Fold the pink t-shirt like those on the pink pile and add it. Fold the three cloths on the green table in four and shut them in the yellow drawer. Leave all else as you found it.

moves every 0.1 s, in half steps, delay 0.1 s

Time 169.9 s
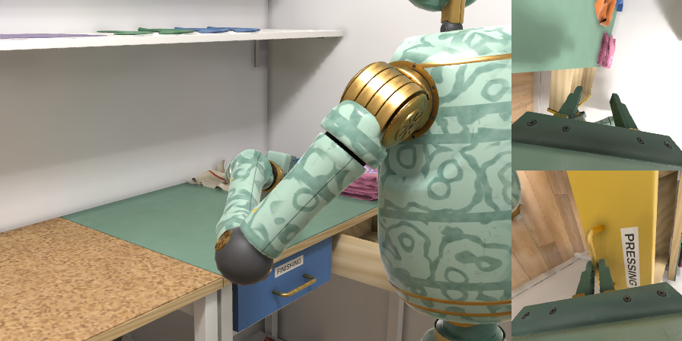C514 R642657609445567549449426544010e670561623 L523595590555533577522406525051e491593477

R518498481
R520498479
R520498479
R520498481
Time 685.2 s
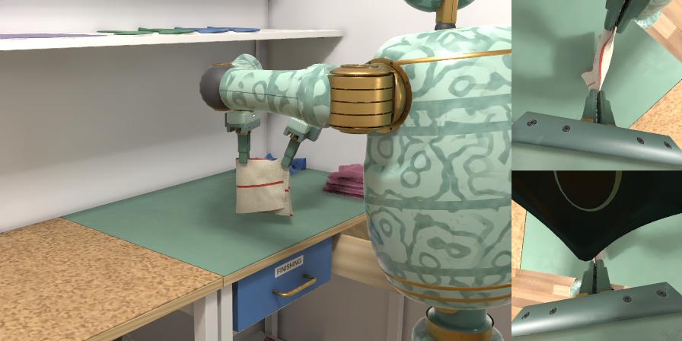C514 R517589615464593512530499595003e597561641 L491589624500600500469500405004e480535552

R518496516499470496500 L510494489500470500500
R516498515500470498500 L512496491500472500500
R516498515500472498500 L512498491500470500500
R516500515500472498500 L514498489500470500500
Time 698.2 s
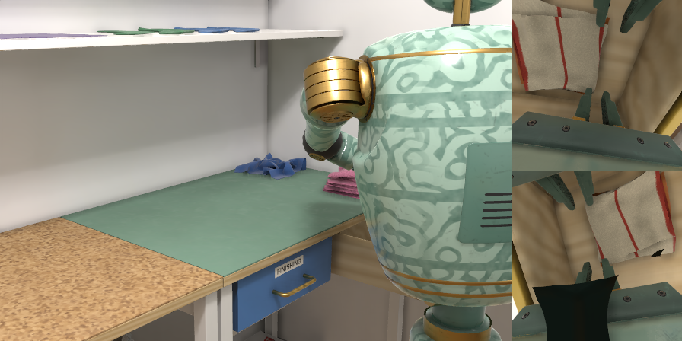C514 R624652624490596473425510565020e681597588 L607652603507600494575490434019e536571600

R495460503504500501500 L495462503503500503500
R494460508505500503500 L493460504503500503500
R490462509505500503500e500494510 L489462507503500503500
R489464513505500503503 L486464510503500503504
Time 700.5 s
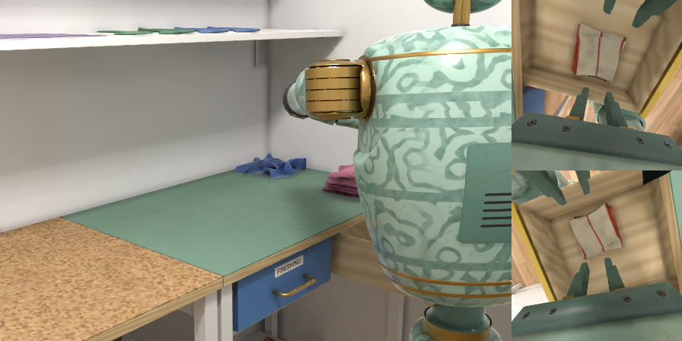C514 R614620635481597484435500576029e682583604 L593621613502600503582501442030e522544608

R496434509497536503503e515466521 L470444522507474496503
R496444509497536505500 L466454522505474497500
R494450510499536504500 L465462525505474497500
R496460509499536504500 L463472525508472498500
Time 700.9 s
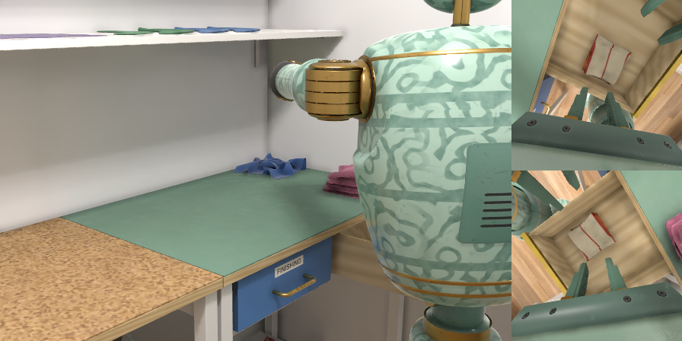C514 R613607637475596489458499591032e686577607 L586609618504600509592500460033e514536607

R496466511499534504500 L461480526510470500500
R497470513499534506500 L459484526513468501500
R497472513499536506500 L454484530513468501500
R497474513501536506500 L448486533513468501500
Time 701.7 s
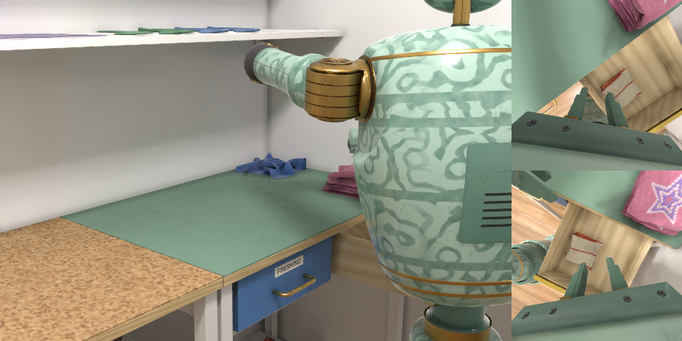C514 R612594643466594506512498599035e689571608 L565602632496597525600503507033e499527602

R498482517501534506500 L436492540513468501500
R495486515501534506500 L434494541513468501500
R495488515502536508500 L434496541513468501500
R495492515501536506500 L433496539511470502500
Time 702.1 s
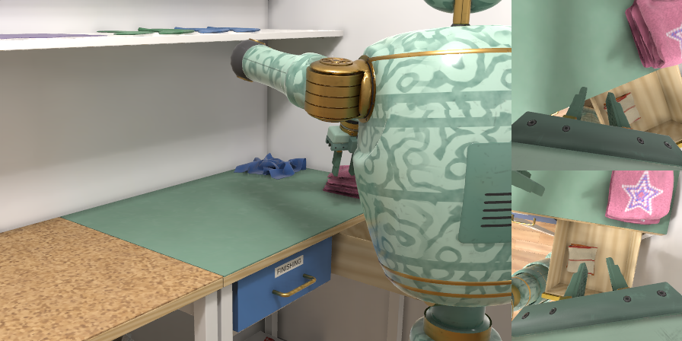C514 R611591647464592516538499593035e690570609 L551601641488594533595501531036e492526598

R495494514501536506500e492506502 L433498539509470504500
R493494514503534503500 L432502541510470506500
R493496514505532503500 L431506539508474506500
R493496514505532503500 L429508538508474506500
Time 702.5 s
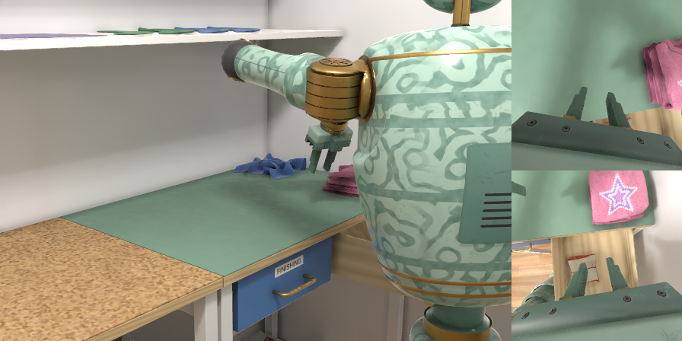C514 R610590650466590526561499579035e688571610 L536601650478591535586501551036e489526596

R493496512505534503503 L429510538508474506500
R493496512503532503500 L428512536508476506500
R491496514503530503500 L428514536508476506500
R491496513505530503500 L428516536508476506500
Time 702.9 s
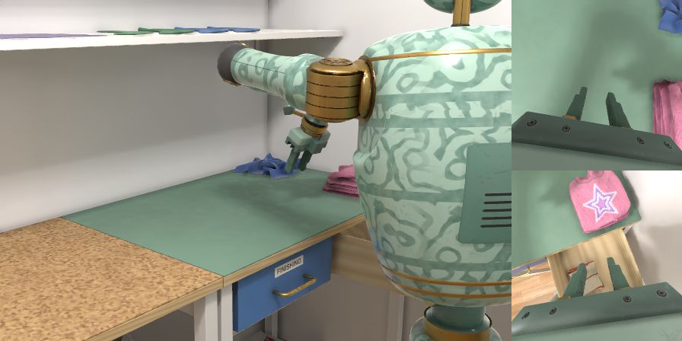C514 R608589653472589536579499562038e686570612 L520604658467588535574501567036e487529595

R493496512505530503500 L430518533508476506503
R492498510503530503500 L432518533508476506500
R492498510503528503500 L434518532508478506500
R494498508502522501500 L446516525505482505500
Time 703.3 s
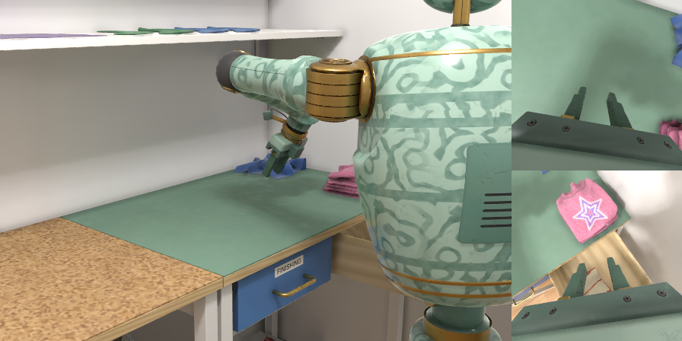C514 R607589656479587544591500542038e682569614 L504608666457584532560500580039e487534596

R495498505502516501500 L463510517503488503500
L481504509502494501500
R500500500500502500500
Re496506499
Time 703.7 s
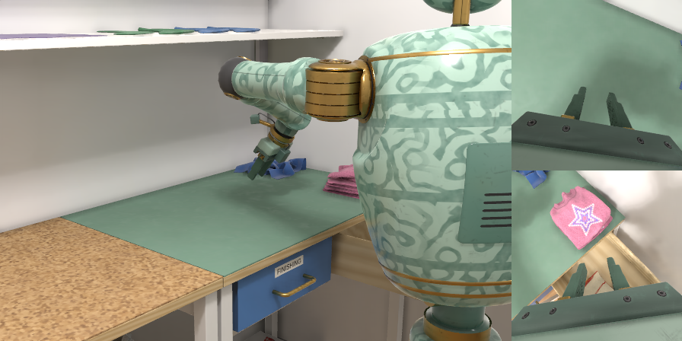C514 R606589657483586547594500533038e680569615 L497610669453583530554500584039e488535596

hold
hold
hold
hold
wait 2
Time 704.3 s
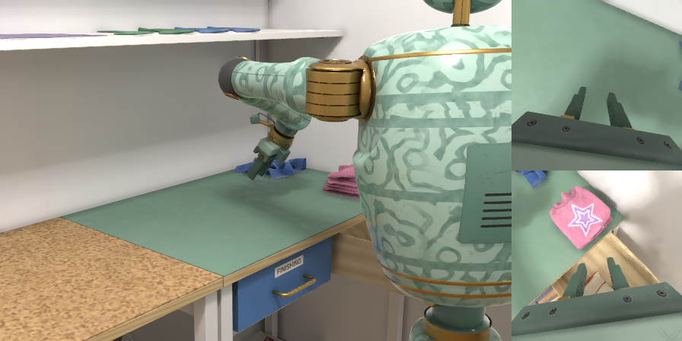C514 R606589657483586547594500533038e679570615 L498610669453583531554500584039e488535596

L502498500
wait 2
L500500500
hold
Le492526494
Le487546487
Le489550486
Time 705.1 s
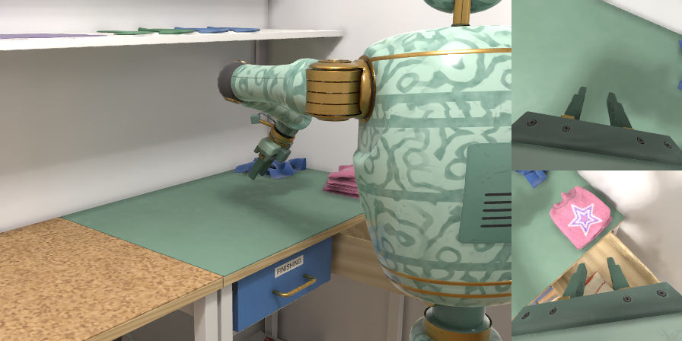C514 R606589657483586547594500533038e679570615 L498610669453583530554500584039e487540595

L500498500e493546487
Le495548489
Le497548488
Le500540490
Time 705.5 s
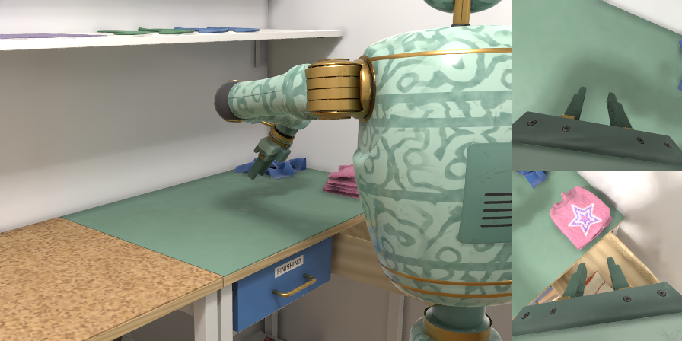C514 R606589657483586547594500533038e679570615 L498610669453583530554500584039e486548593

hold
L500498498
hold
L500500500
hold
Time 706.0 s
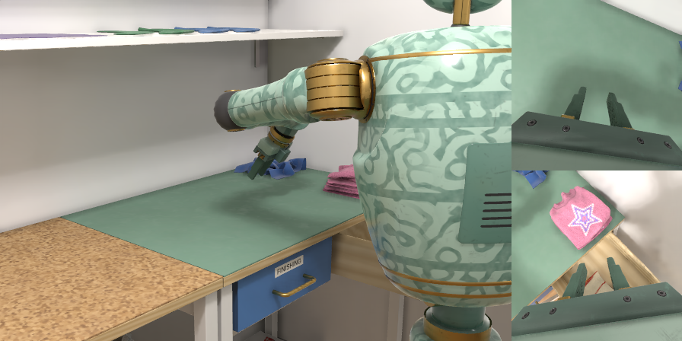C514 R606589657483586547594500533038e679570615 L498610669453583530554500584039e485553592

B501501498
B504505493
B508509486
B512514478
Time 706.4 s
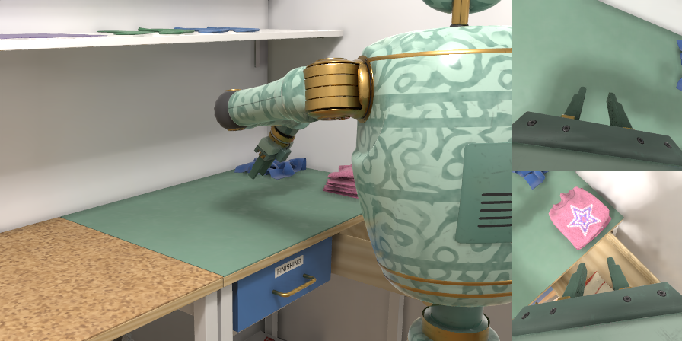C514 R606589658484586548595500531038e679570615 L499610673454583532556500583039e485553595

B515518472
B518521467
B520524463
B522526460
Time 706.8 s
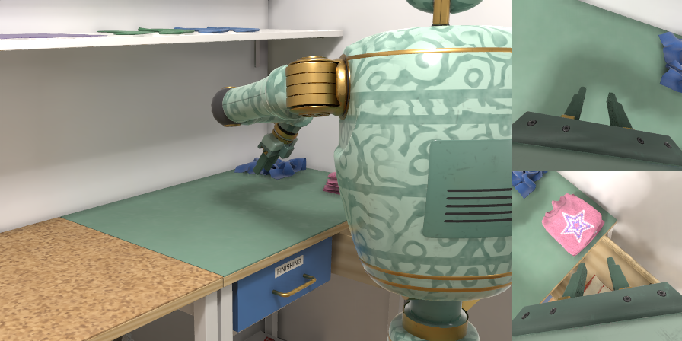C514 R609589663489586549598500522038e678570612 L504610688457583536564500577039e482553612

B524527458
B524526457
B522525459
R501498498 B521524462
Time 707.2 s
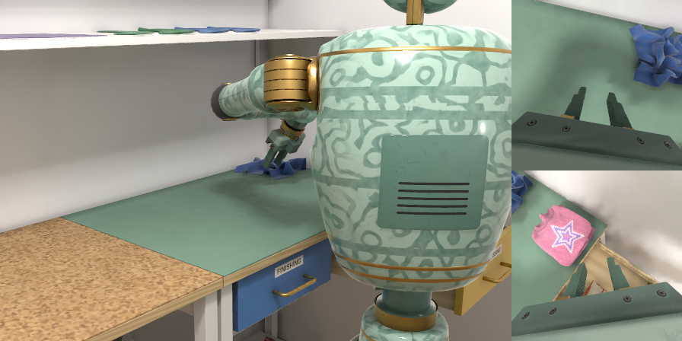C514 R614589668495587550600500509038e676570609 L513610707462583541573500568039e482553634

B519522466
B516518471
B512514478
B508510485
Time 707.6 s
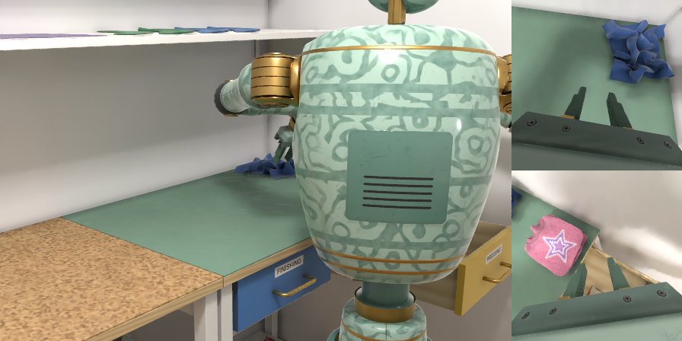C514 R618589672500587550600500500038e674570608 L520610719466583544579500562039e483553649

B504505492
hold
hold
hold
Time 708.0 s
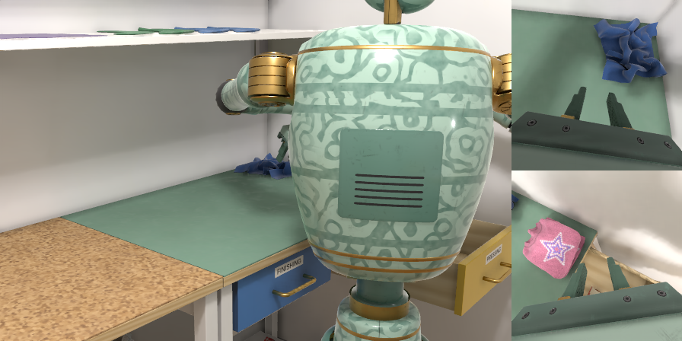C514 R619589672500586550600500499038e674570607 L522610721466583545580500560039e484553652

hold
hold
L499502506
L500506516
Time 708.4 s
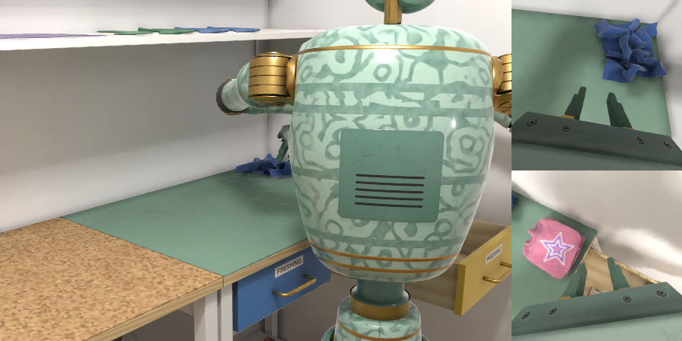C514 R619589672500586550600500499038e674570607 L521610721467583545580500560039e484553652

L500510527
L500512533
L500514535
L498516535500502500500
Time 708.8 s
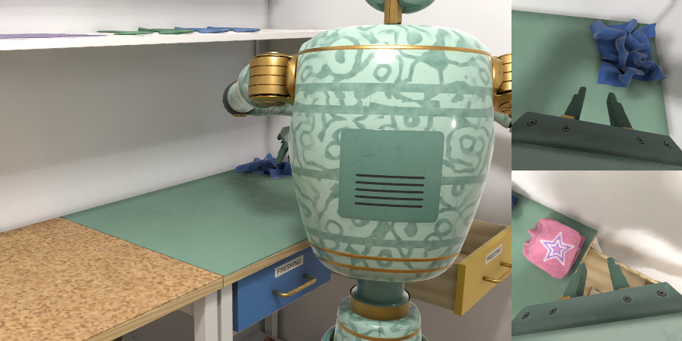C514 R619589672500586550600500499038e674570607 L521613728466583544580500561039e490555653

L498516535
L498518535
L497522532500498500500
L497526530500494500500
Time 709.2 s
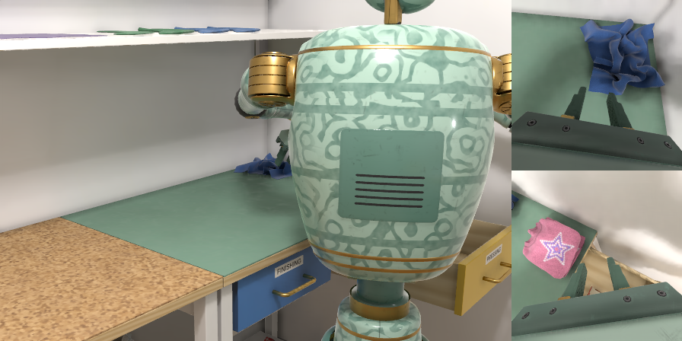C514 R619589672500586550600500499038e674570607 L521617736466583544580500561039e498556654

L496528528500492500500
L496528526500490498500
L496524519500490498500
L498518509500492500500
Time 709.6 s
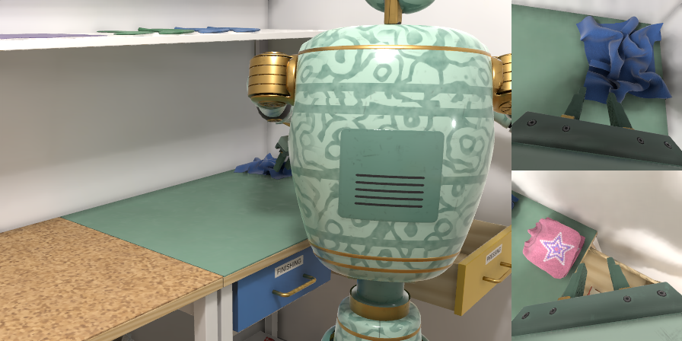C514 R619589672500586550600500499038e674570607 L520624741464584540575500566039e516558653

hold
L498500500502498500500
hold
hold
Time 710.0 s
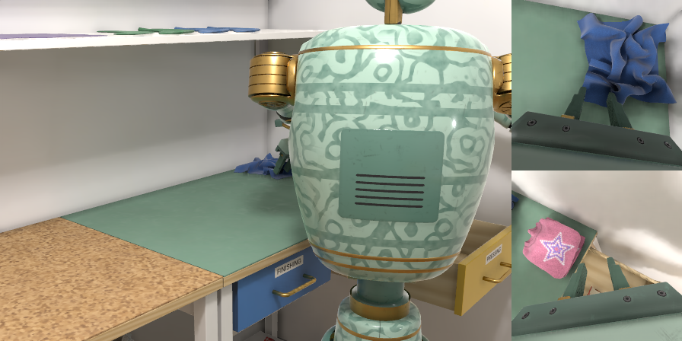C514 R619589672500586550600500499038e674570607 L520625741463584540574500568039e522558652

L502500500503500503500
L502500500506500507500
L501502498508500508500
L500506498511500510500
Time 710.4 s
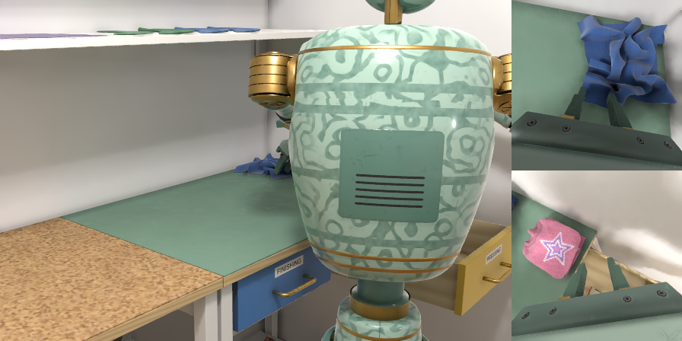C514 R619589672500586550600500499038e674570607 L520625742460581543574500568039e519559652

L498510499511500510500
L502508500508500506500
L502506500505500505500
L500504500
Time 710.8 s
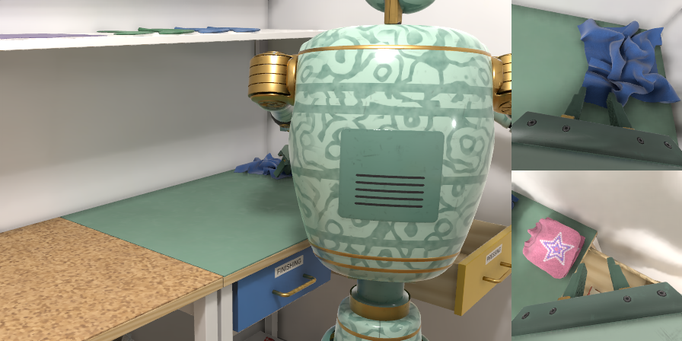C514 R619589672500586550600500499038e674570607 L520627742455576548573500568039e520562651

L500504498
hold
hold
hold
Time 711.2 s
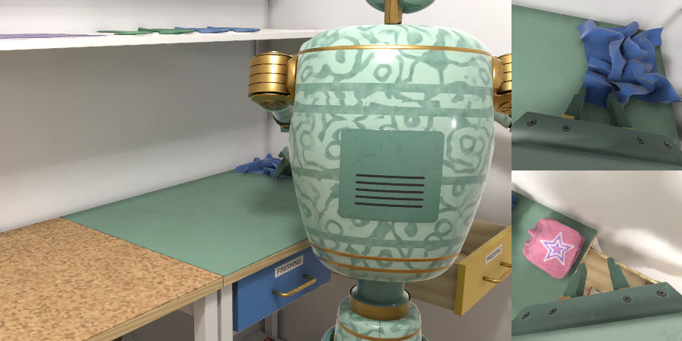C514 R619589672500586550600500499038e674570607 L520627742455575548573500568039e520562651

hold
L500504498500500500500
L500506498
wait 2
L500506498498500500497
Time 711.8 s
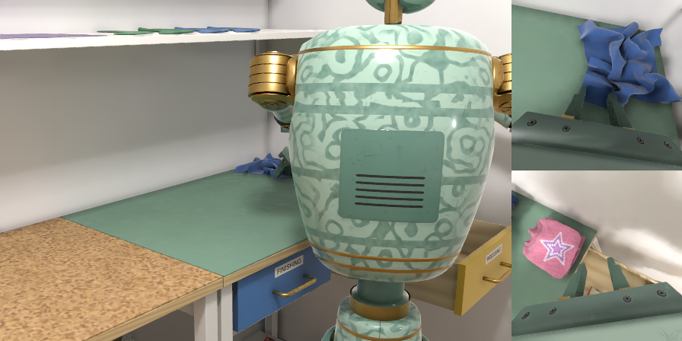C514 R619589672500586550600500499038e674570607 L520627742455575549573500568039e521562651

hold
hold
hold
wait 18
L500508498
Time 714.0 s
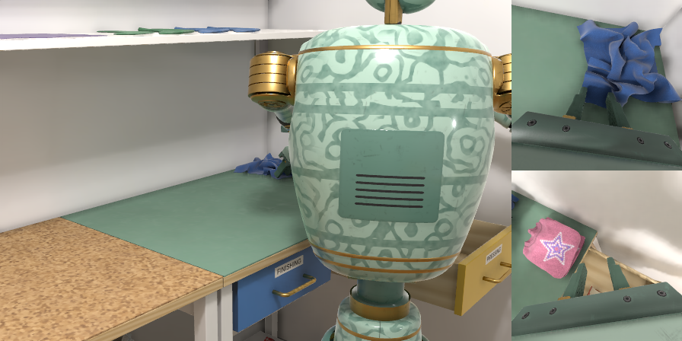C514 R619589672500586550600500499038e674570607 L520627742455575549573500568036e522562651

hold
hold
L497506497
L497506497500500498496
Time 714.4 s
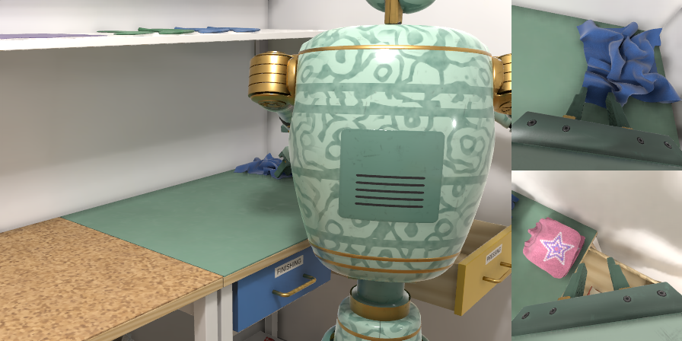C514 R619589672500586550600500499038e674570607 L520627742455575549573500568036e523562651

hold
L497506497498500500497
hold
L500508498498500499497
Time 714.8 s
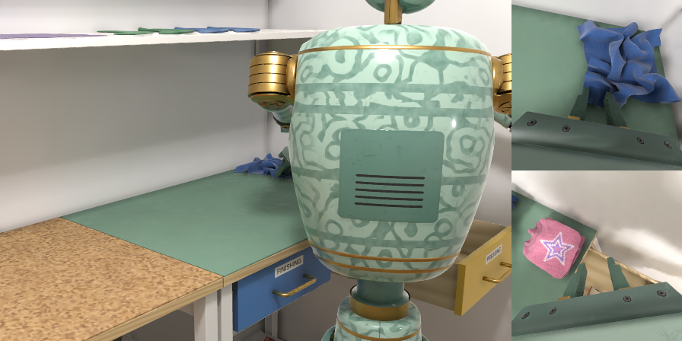C514 R619589672500586550600500499038e674570607 L520627742455575549573500568029e522562651

hold
L499506496500500500497
hold
L497508497498500499497
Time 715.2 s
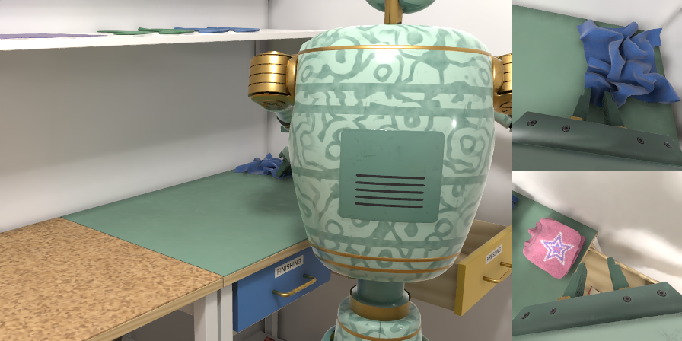C514 R619589672500586550600500499038e674570607 L520627742455574549573500568023e521562651

hold
L499506496498500500497
hold
L499508496498500499496
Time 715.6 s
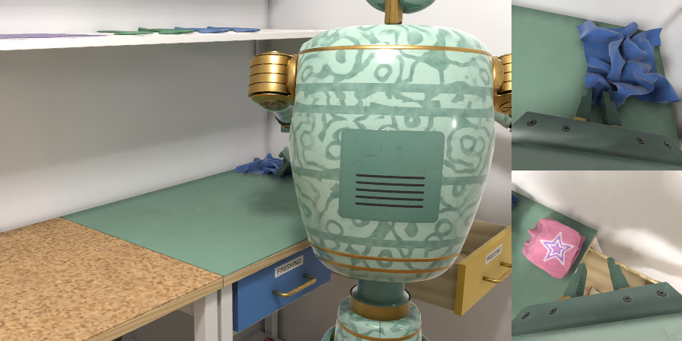C514 R619589672500586550600500499038e674570607 L520627742455575549573500568017e521562651

hold
L497508497500500498496
hold
L497506497498500500495
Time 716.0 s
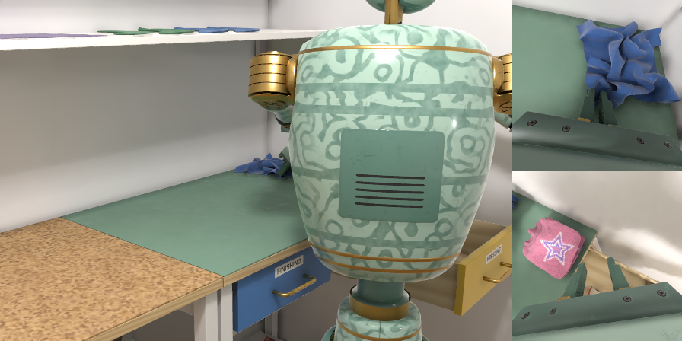C514 R619589672500586550600500499038e674570607 L520627742455575549574499568009e520562651

L498508499498500500495
L500508498
hold
hold
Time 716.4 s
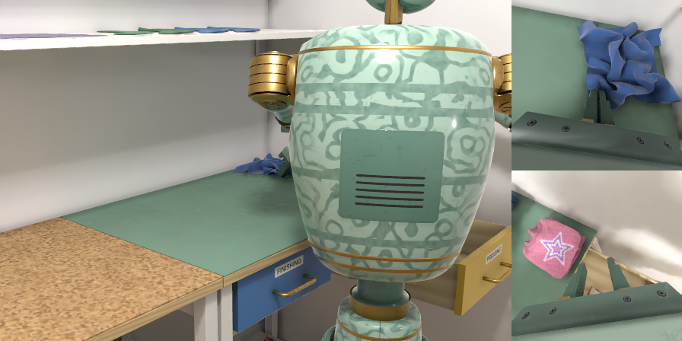C514 R619589672500586550600500499038e674570607 L520627742455575549574500568002e521562651

hold
L499506496
hold
hold
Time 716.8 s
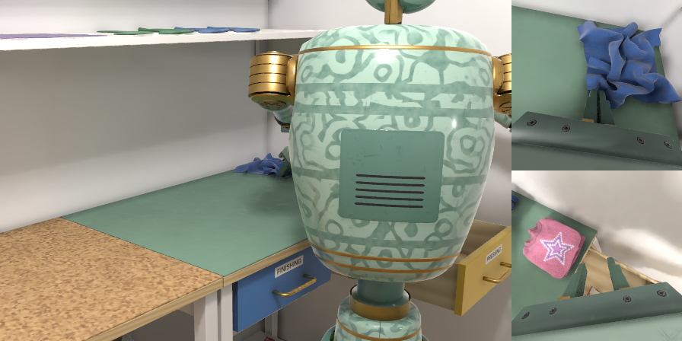C514 R619589672500586550600500499038e674570607 L520627742455575549574500568002e520562651

L500508498
hold
hold
hold
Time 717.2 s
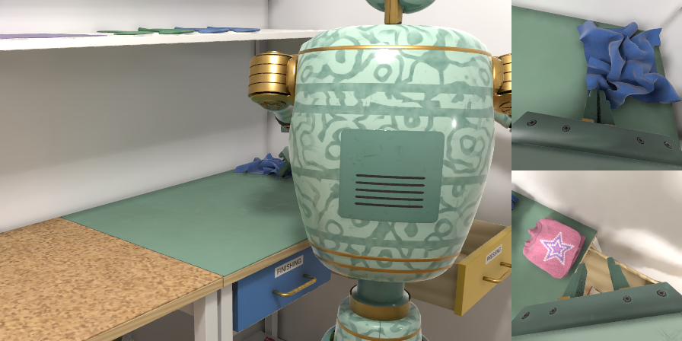C514 R619589672500586550600500499038e674570607 L520627742455575549574500568002e522562651

hold
hold
L499506496
hold
hold
